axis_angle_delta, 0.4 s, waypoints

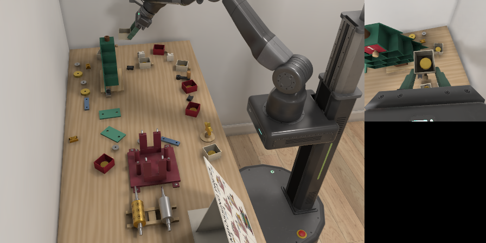R 626 -555 180, 60 -7 -80, -12 -99 0, 49. Base. Camera 702 1091 1097, -15 -73 -67, -98 18 2

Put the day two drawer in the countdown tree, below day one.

position: 0.6 14.6 -1.7; rotation: 0.02 -0.76 0.65 3.7; gripper: 4.6
base: 0.0 0.0 0.0
